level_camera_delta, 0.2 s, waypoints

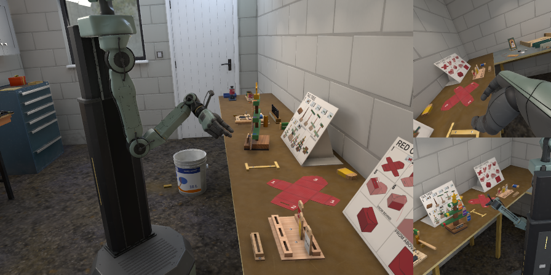R 79 423 1323, 79 59 -16, -19 0 -98, 28, tips 19 23 149, 19 88 150, 8 53 90, -13 48 80. Base. Camera 601, -2 32 95, 100 6 0

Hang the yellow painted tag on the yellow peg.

R494502446500501500499t500500500i500499500m500500500r500500500 B500500500
